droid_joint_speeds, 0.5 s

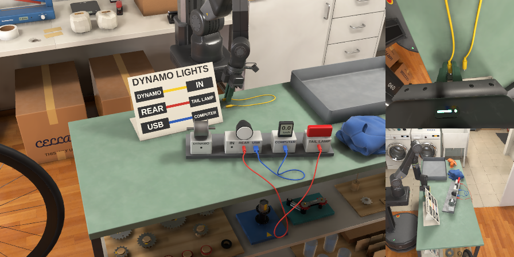R joints -14 43 131 -51 15 -25, 357 -12 24, 0 -20 -98, 100 0 0, 11. Torso joints 491. Base. Camera 1861 -658 1041, -77 25 -59, 32 95 -1

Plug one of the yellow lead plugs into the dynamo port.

[-0.16, -0.49, -0.28, 1.07, 0.73, -0.65, 1.00, 0.000, 0.000, 0.000, 0.000]
